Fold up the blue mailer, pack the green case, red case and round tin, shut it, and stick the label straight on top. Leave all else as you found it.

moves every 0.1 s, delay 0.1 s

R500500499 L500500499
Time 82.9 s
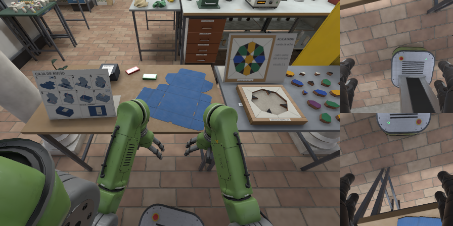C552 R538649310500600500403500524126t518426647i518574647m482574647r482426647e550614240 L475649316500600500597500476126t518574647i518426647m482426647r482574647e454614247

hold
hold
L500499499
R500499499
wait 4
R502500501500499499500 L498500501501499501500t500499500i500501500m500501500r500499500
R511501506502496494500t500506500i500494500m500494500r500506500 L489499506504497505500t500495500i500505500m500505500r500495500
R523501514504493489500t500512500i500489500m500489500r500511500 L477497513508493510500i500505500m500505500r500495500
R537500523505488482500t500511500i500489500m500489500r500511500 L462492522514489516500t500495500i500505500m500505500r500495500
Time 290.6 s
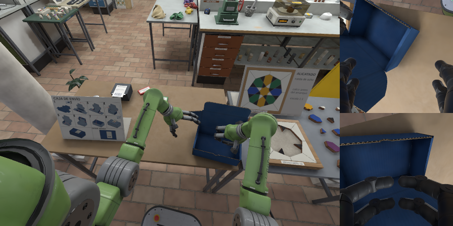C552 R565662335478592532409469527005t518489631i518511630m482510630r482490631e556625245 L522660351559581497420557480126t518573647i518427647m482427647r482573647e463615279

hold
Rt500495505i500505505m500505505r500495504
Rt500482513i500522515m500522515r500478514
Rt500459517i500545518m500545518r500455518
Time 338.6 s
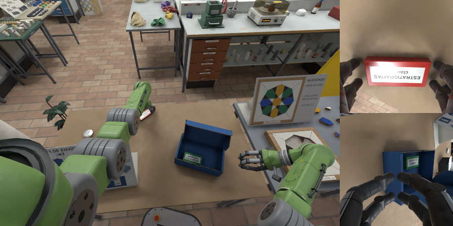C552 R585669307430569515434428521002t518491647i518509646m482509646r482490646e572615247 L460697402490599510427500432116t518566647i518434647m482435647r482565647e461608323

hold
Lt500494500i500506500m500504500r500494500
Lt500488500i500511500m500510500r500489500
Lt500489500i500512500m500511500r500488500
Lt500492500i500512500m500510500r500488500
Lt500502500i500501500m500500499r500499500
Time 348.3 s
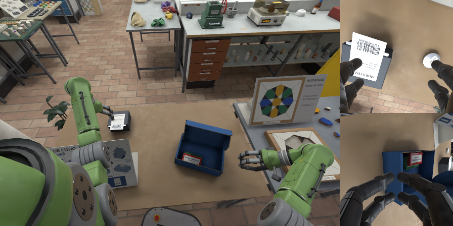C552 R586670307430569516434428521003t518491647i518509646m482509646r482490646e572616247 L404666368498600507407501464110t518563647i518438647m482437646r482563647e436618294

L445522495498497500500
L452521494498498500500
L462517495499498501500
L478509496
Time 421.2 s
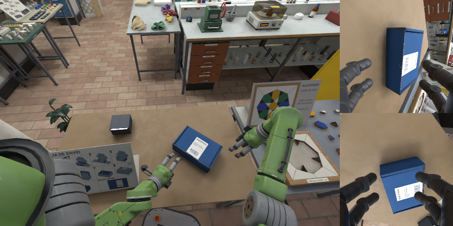C552 R581661322471596504430482431060t518462646i518538647m482538646r482462646e564617253 L504676307545562565535421550079t518548647i518452647m482452647r482547647e414623224

done
